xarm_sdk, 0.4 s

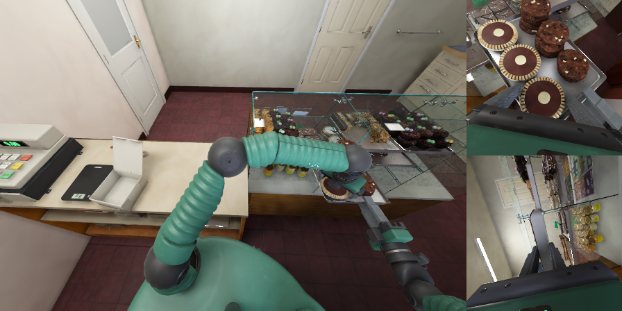R 504 -321 1154, 92 38 -13, -12 -5 -99, 25. L 528 -218 1164, 35 -27 -90, -45 -89 9, 110. Base. Head 25 52. Camera 104 27 1711, 56 26 -79, 42 -91 0
right.set_servo_cartesian([504.2, -320.7, 1154.3, -97.7, 0.1, -67.6])
right.set_gripper_position(190)
left.set_servo_cartesian([527.8, -217.6, 1163.7, 174.2, -25.3, -24.5])
left.set_gripper_position(850)
base.move(0.0, 0.0, 0.0)
head.move(24.5, 51.7)

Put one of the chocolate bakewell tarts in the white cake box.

right.set_servo_cartesian([503.1, -320.9, 1156.7, -96.9, -0.3, -67.9])
right.set_gripper_position(0)
left.set_servo_cartesian([526.1, -217.0, 1158.0, 174.2, -25.4, -24.5])
head.move(24.4, 51.5)
